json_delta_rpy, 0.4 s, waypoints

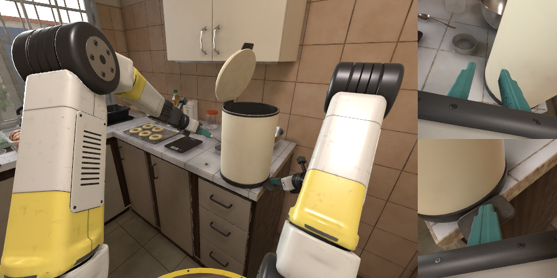R 606 -402 32, 80 21 -56, 25 -97 0, 0. L 732 -98 234, 53 -63 -57, -76 -65 0, 40. Camera -45 -13 547, 91 -12 -40, -14 -99 0

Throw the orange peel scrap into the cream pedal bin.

{"right": {"position": {"x": -0.7, "y": 0.9, "z": -6.9}, "rotation": {"roll": 0.0, "pitch": 1.0, "yaw": 0.0}}, "left": {"position": {"x": 49.4, "y": 10.2, "z": -86.0}, "rotation": {"roll": 0.5, "pitch": 0.2, "yaw": 1.7}}}
